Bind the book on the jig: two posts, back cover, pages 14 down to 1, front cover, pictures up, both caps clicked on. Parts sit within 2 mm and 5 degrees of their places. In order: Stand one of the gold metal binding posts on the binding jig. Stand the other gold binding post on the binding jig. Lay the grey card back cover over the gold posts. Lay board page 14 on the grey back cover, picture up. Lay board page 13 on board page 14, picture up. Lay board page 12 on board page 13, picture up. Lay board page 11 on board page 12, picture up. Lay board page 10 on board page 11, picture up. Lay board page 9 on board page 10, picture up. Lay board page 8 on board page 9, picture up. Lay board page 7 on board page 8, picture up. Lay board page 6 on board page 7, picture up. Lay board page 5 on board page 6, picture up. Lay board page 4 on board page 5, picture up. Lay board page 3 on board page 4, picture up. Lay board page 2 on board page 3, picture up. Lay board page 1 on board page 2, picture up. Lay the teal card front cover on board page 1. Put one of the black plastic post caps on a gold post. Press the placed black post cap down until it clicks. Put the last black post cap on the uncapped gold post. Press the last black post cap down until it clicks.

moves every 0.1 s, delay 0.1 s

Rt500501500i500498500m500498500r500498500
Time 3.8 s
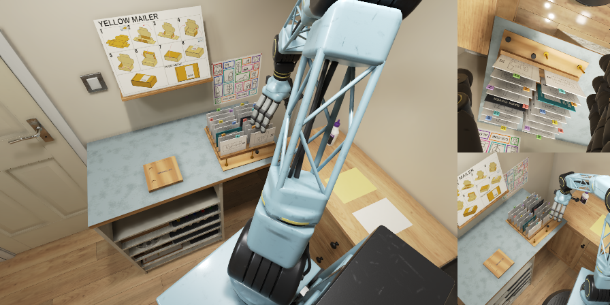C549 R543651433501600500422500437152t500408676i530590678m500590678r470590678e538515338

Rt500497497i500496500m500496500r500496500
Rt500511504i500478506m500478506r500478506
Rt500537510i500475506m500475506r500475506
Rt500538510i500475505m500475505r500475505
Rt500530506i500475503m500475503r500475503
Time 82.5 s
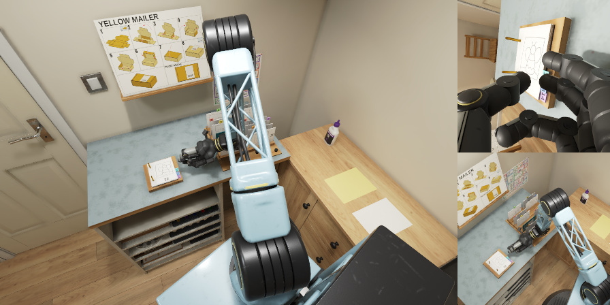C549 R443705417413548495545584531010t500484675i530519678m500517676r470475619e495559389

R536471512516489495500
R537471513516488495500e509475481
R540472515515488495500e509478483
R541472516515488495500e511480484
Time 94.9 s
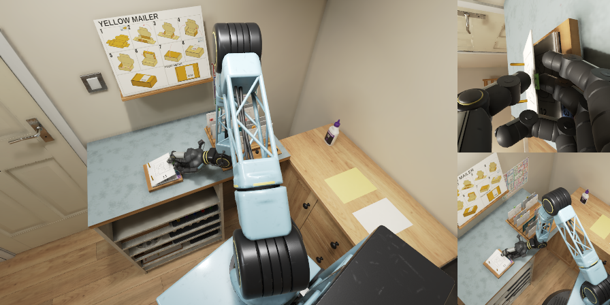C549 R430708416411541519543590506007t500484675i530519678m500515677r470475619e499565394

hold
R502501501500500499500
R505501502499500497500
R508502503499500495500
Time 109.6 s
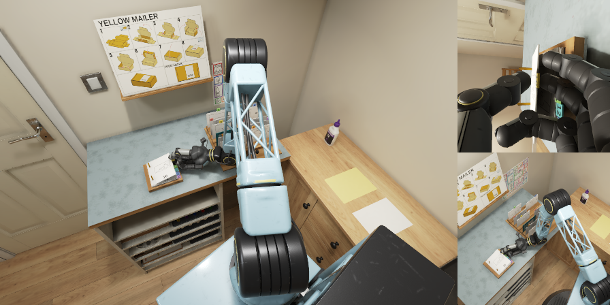C549 R431708422404524510526596512010t500484675i530519678m500517677r470475619e505575400

R512502505507495487500m500497499
R508496504511494488500m500497499
R508490502513492490500m500498500e487475485
R512483501514491491500m500499501e490472482
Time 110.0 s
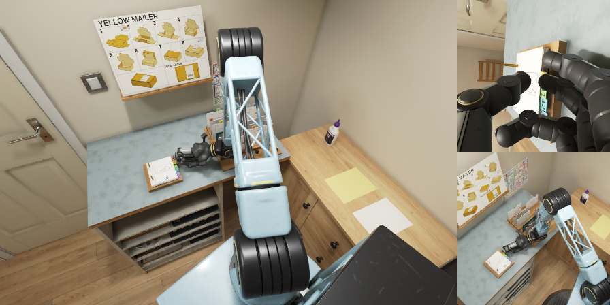C549 R435709424408539508540589521008t500484675i530519678m500516677r470475619e501567395

R516476502515490492500t500499500
R520472502515489492500
R522470503514488492500m500500501
R524470505514488492500
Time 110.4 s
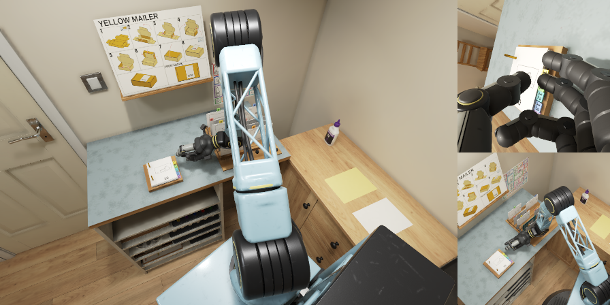C549 R442700424413550506546575547008t500484675i530519678m500515677r470475619e499555387

R525470507514488493500
R526469508513487493500
R527471509513487493500
R527473510513486494500
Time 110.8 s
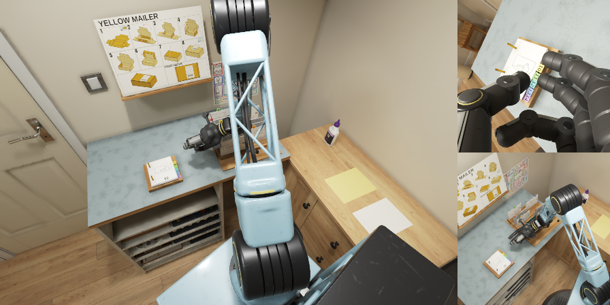C549 R452688427419558502544559567008t500483675i530519678m500515678r470475619e501543378

R528476512513486494500
R527478514512486494500
R527482514512486494500e501490490
R526486514512486494500
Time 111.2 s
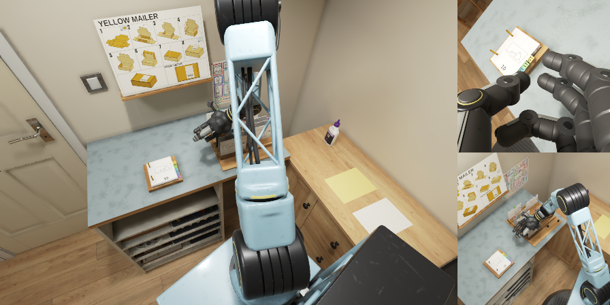C549 R464678431424565498534542584008t500483675i530519678m500515678r470475619e503536371

R526491514512485494500
R526496515511485494500
R526500515511485494500
R524504515511485494500
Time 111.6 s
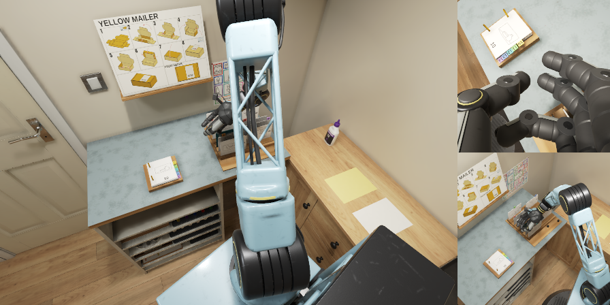C549 R475674437431572495518524595008t500483675i530519678m500515678r470475619e504534370

R523505514510484495500
R522506513510484495500
R520508511510484495500
R517508509510484495500
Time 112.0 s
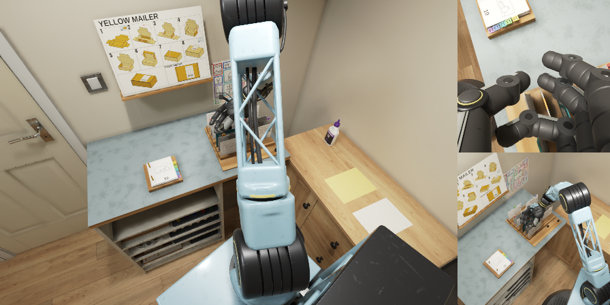C549 R485676442438578491498510600008t500483675i530519678m500515678r470475619e506537373

R512509507509483495500
R507510505508484495500
R503511502506488496500
R501509500504493497500
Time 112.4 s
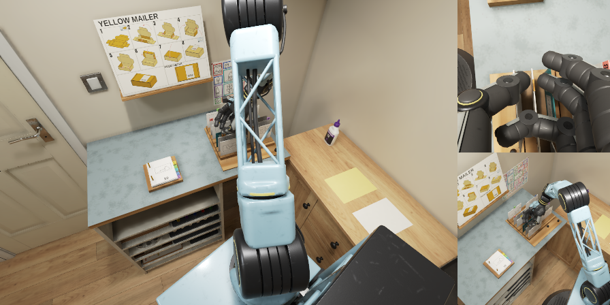C549 R490680445445583488475498597008t500483675i530519678m500515678r470475619e507540376

R500507500502497499500
hold
R500501500
hold
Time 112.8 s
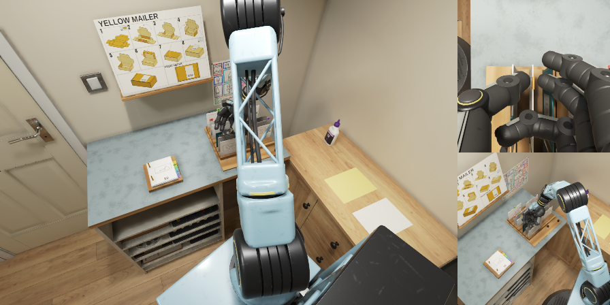C549 R490683445448584487468495595008t500483675i530519678m500515678r470475619e506541377

hold
R501504501
R501509501e497506506
R501514501
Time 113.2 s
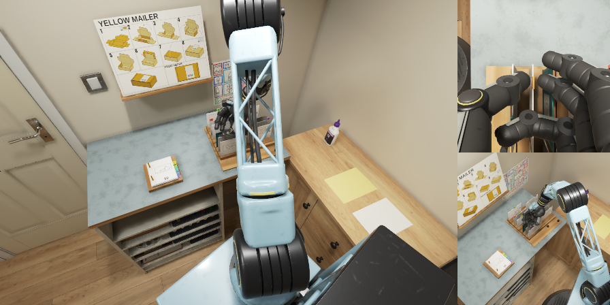C549 R491683445448584487469495595008t500483675i530519678m500515678r470475619e506541377

R500516500
R500514500
R501510500
R500506500
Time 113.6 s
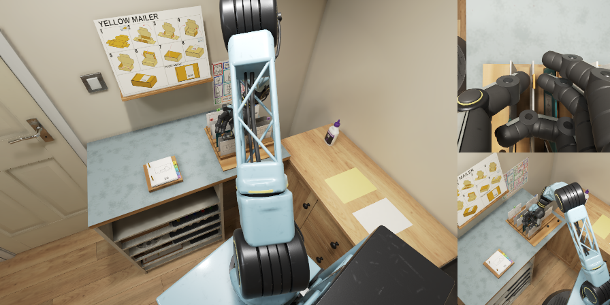C549 R491689445448584487469495595008t500483675i530519678m500515678r470475619e506545380

R500504499
hold
hold
hold
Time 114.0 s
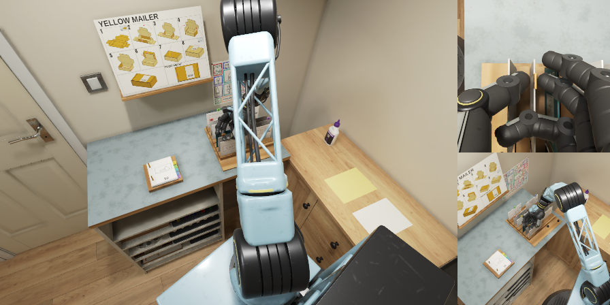C549 R491692445448584487469495595008t500483675i530519678m500515678r470475619e506546381

Rt500512496m500485492
hold
hold
Rt500515495m500483491
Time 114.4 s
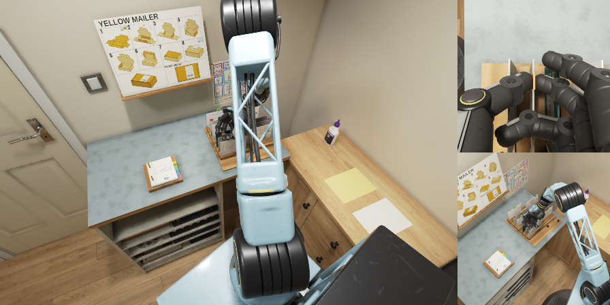C549 R491691445448584487469495595000t500488674i530519678m500509675r470475619e506546381

Rt500517494m500480489
hold
Rt500515493m500479488
Rm500478488
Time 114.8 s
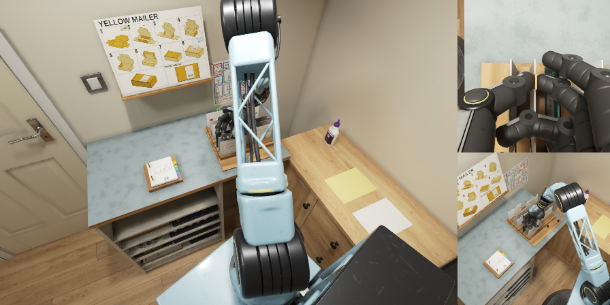C549 R491691445448584487469495595000t500491675i530519678m500511675r470475619e506546381

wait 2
R500493500
R500485500
R500469500
R500457499500501500500
R499447501498504501500
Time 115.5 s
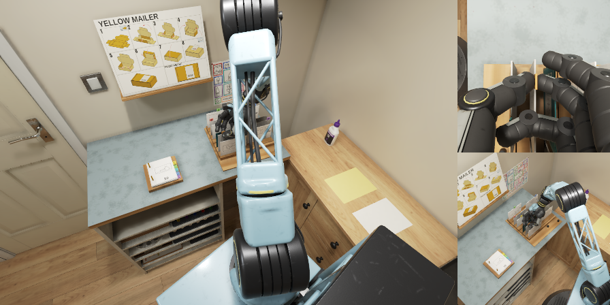C549 R491688445448584487469495595000t500491675i530519678m500511675r470475619e506542378

R496444502496508503500e499477475
R491445506494512505500e498481478
R485449509492514506500
R479459512491516507500
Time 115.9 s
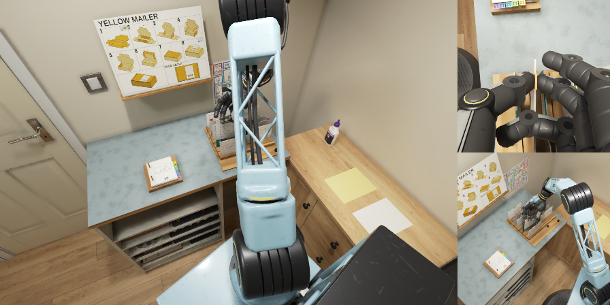C549 R489663446444582490479498598000t500491675i530519678m500511675r470475619e506532368

R475472514491516507500
R472486513490516507500
R470495511489516508500
R470501509489516508500
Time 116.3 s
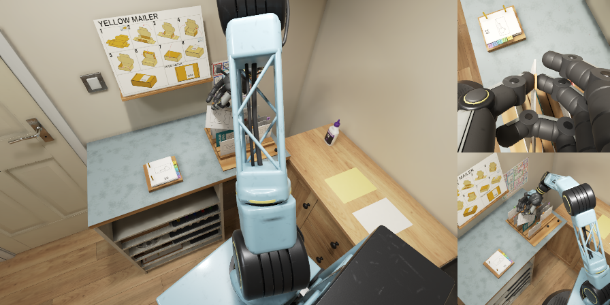C549 R480651452435576493501510600000t500491675i530519678m500511675r470475619e505530365

R471502507490516508500
R471502504489515508500
R471503500489515508500
R471506497488515508500
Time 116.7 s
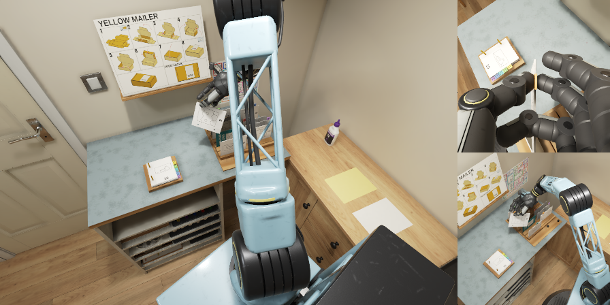C549 R468651455426568497520526594000t500491675i530519678m500511675r470475619e503532367

R472508495488514508500
R473510492488513509500
R473512489487513509500
R474514486487513509500e494504504
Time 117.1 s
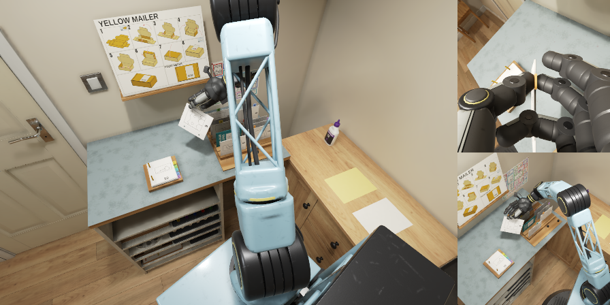C549 R456654453419559502534544583000t500491675i530519678m500511675r470475619e501534369

R475514484487512509500e493505505
R475517482487512509500
R477519480486511509500
R479522478485511510500
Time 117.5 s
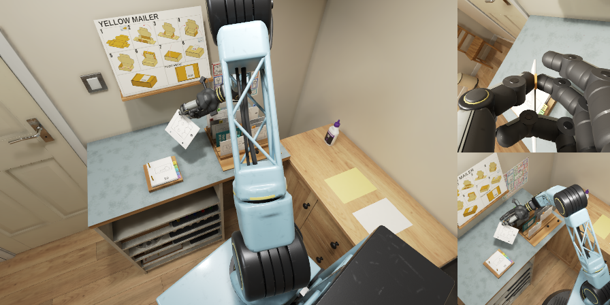C549 R445660447413549506540563567000t500491675i530519678m500511675r470475619e499536371

R479523477485510510500
R480525476485510510500
R481527475485509510500
R483530476485509510500
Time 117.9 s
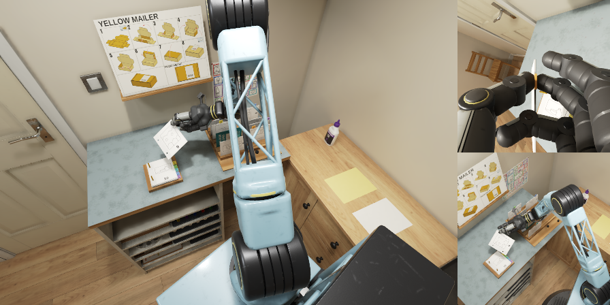C549 R436669439408538510538580546000t500491675i530519678m500511675r470475619e498541376

R484533478485508510500
R487537479485508511500
R489540481485507511500e499544532
R493542487486506510500
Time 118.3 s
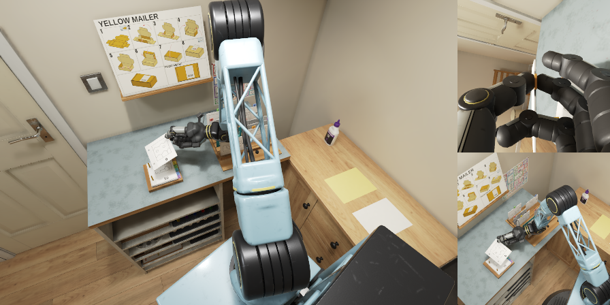C549 R430679431405529514531591526000t500491675i530519678m500511675r470475619e498552385

R496539493488504509500
R499529497492503506500
R500518500496502503500
R499507500
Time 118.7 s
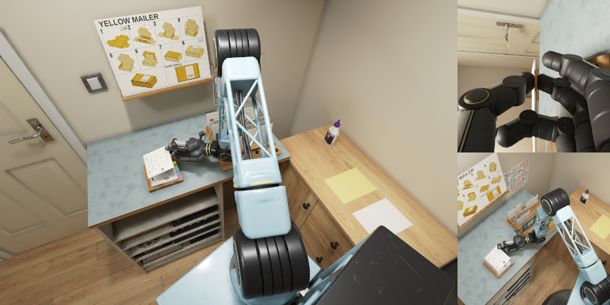C549 R427697426403518517519598505000t500491675i530519678m500511675r470475619e500570397

hold
hold
hold
R500500499
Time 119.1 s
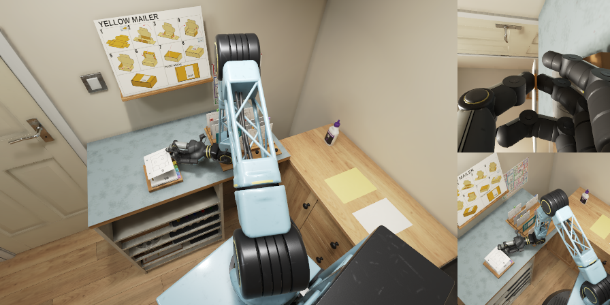C549 R427699426403517518518598504000t500491675i530519678m500511675r470475619e500572398

R500502499
R501505499500499500500
R500507500500498500500
R500508500
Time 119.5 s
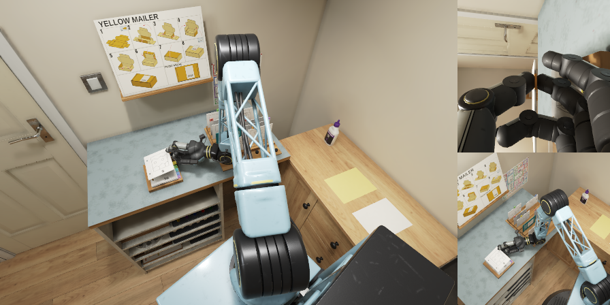C549 R427699426403517518518598505000t500491675i530519678m500511675r470475619e500573398

R500508499
R500506499500500498500
R500503500501500497500
R499502500501500497500
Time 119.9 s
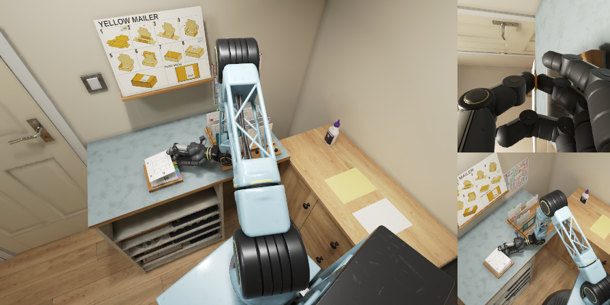C549 R427703426403518516519598505000t500491675i530519678m500511675r470475619e499576399

R499504499502500496500
R499507499502500494500
R499507499503500493500
R498505499502500494500
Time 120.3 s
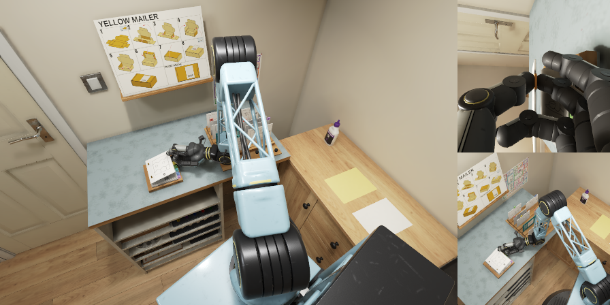C549 R427705426404523517525597507000t500491675i530519678m500511675r470475619e497574398

R498503499
hold
hold
hold
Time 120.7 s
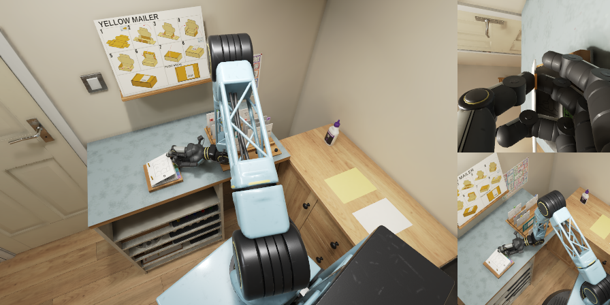C549 R426706425406528517530595509000t500491675i530519678m500511675r470475619e495572397

hold
Rt500487501m500509500
Rt500480501m500510499
R500500500t500478501m500510498
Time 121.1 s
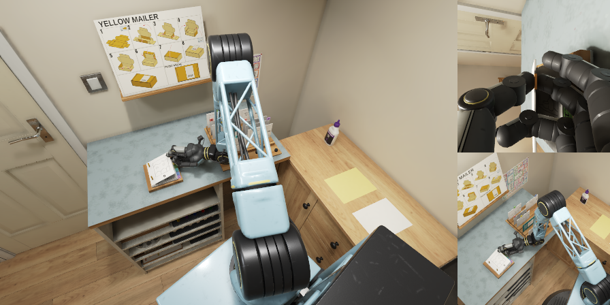C549 R426706425406528517530595509000t500491675i530519678m500511675r470475619e495572397

Rt500492501m500508500
Rt500505500m500508502
Rt500510500m500505504
Rm500498503
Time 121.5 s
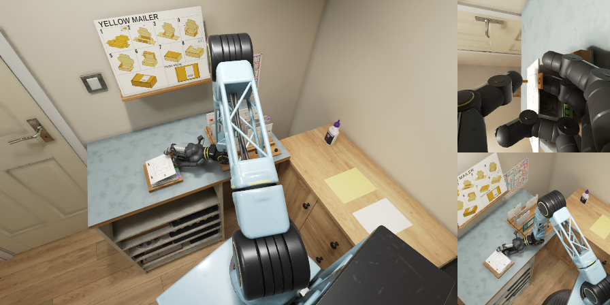C549 R426706425406528517530595509022t500473676i530519678m500519673r470475619e495572397

Rt500505500m500492502
Rm500490501
R499500500501500500500m500490500
Rm500496499
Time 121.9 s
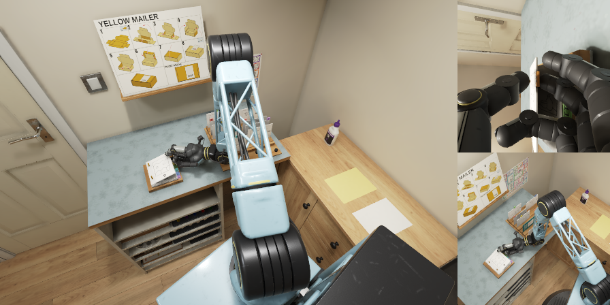C549 R426706425406528517530595509008t500482676i530519678m500514677r470475619e495572397

Rm500503499
Rm500506499
hold
hold
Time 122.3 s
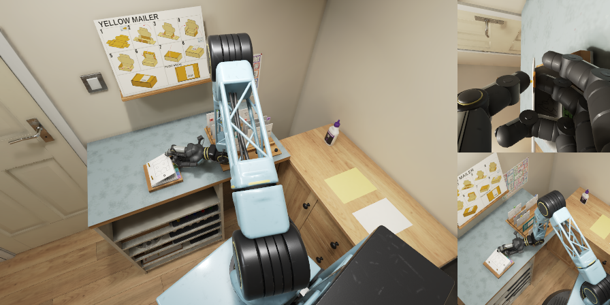C549 R426706425406528517530595510006t500483676i530519678m500512676r470475619e495572397

Rm500503500
R501500500500500499500m500504500
R504501501500500497500m500505500
R507502503500499495500m500506500
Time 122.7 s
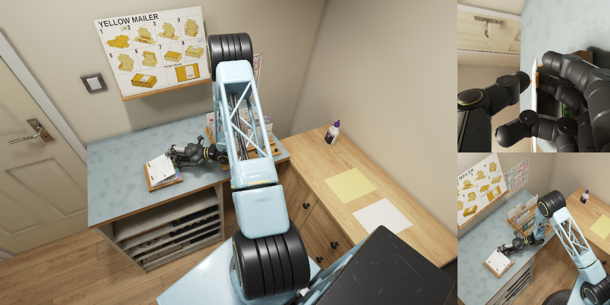C549 R427706425406529517531595510010t500483676i530519678m500516675r470475619e495572397

R510504505500499493500m500504500e493490493
R512505506501498490500m500499500
R513505506503496487500m500496500
R513502507506494487500
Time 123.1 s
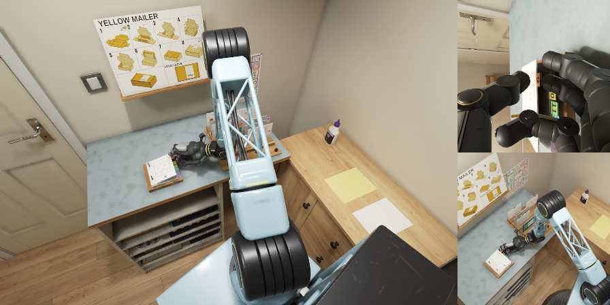C549 R431708427409539516541590512014t500483676i530519678m500520675r470475619e493568395

R510497506510492489500
R506491508513489491500t500499500m500499501
R506485511514487492500m500499502
R509481517514486493500m500500502
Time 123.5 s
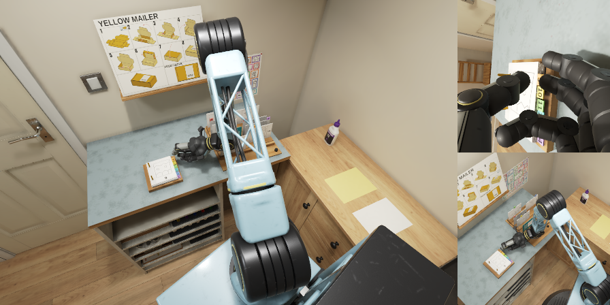C549 R435706430414550511551581530011t500483676i530519678m500517676r470475619e489562390

R511478520514486494500t500499500
R513477523514486494500m500500501
R514477525514486494500
R516477527513486495500e499490493
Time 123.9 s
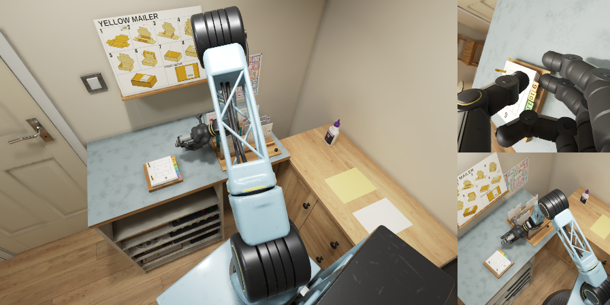C549 R440698438417556505549568555012t500482676i530519678m500517678r470475619e489555386

R518477527513485495500
R519478527513485495500
R520478527513485496500
R521479528513484496500
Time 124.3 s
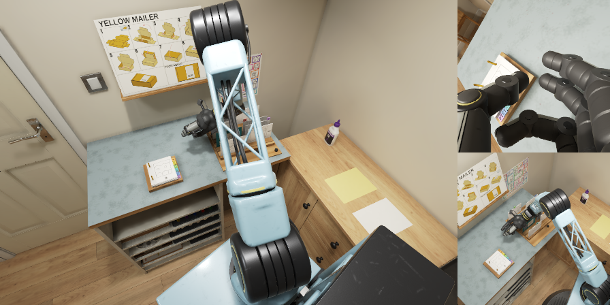C549 R446690448421561500542554573012t500482676i530519678m500517678r470475619e490552384

R522480528513484496500
R522482526512484496500
R523484524512484497500
R524487524512484497500e506508507
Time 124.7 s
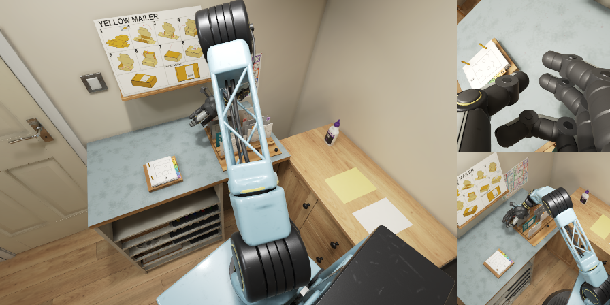C549 R456681459426567493523536590012t500482676i530519678m500517678r470475619e493552384

R525490523512483498500e506511509
R523494521511483498500
R523498519511483498500
R523501517511483498500
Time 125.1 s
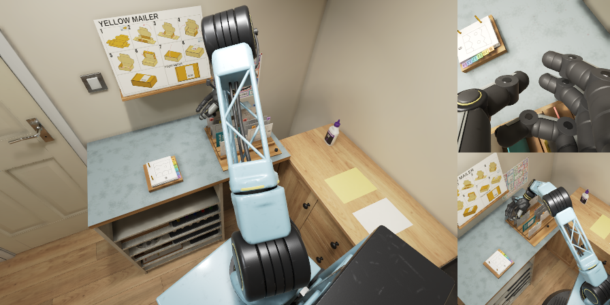C549 R465678467430570488505522597012t500482676i530519678m500517678r470475619e496556388

R521505515511483498500
R517507512510482499500
R511510507510483499500
R506510504508485499500
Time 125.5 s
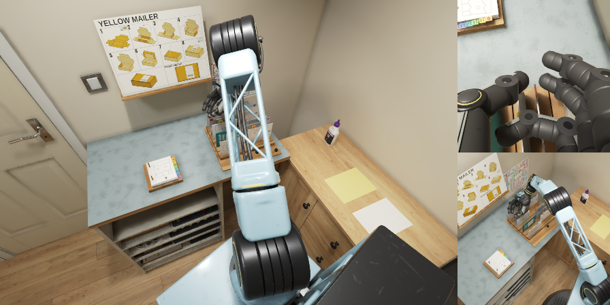C549 R474679473436574482481507598012t500482676i530519678m500517678r470475619e499562392

R501509501505490500500
R500507501503495500500
R500505500
R500501499
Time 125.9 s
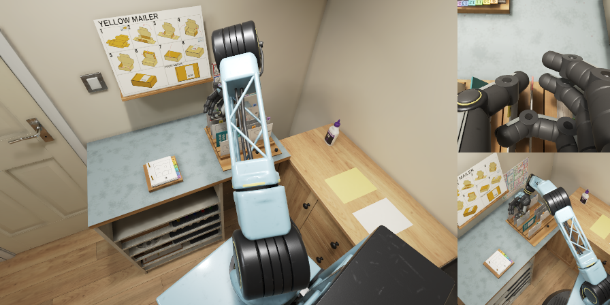C549 R475683474439576478465499594012t500482676i530519678m500517678r470475619e500566395

hold
hold
R500506500
R499512500
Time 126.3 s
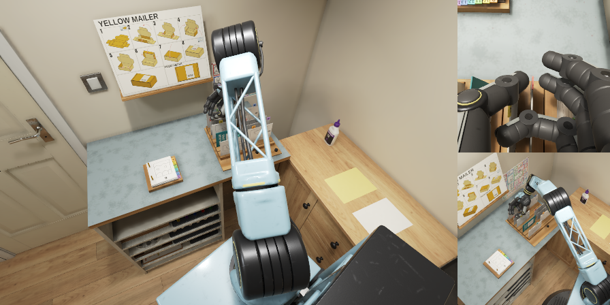C549 R475683474439576479466499594012t500482676i530519678m500517678r470475619e500566395

R499517500
R500517500e497510505
R501513500
R500508500
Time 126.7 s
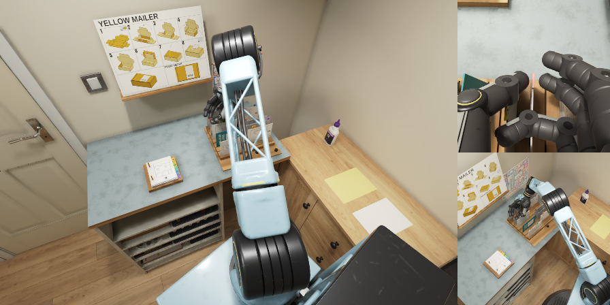C549 R475689474439576478466499594012t500482676i530519678m500517678r470475619e500569396

hold
hold
hold
Rt500514496m500483493
hold
